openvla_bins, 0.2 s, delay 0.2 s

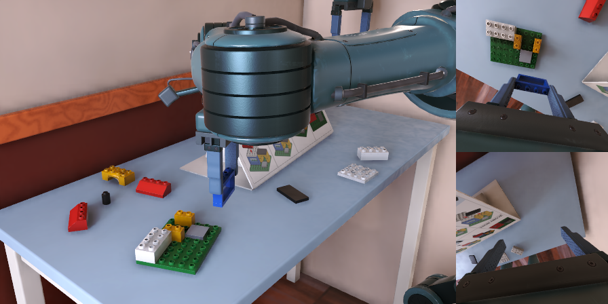R 321 -299 1189, 0 93 36, 77 -23 60, 110. L -6 39 726, 1 92 38, 33 -36 87, 63. Base. Camera 414, 0 -93 -37

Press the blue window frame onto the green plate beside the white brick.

128 128 128 128 128 128 255 108 141 111 127 125 128 122 128 128 128
